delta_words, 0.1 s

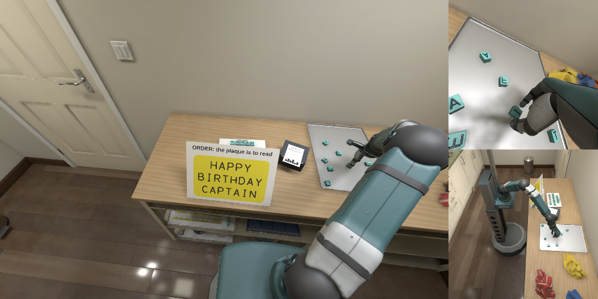R 620 711 502, -13 98 -12, 69 17 70, 17, tips 15 24 124, 15 69 126, 6 44 74. Base. Camera 747, 0 77 64, 100 0 0

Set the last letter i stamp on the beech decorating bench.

R down 10 tipaway 0 close 8t500505500i500494500m500501500
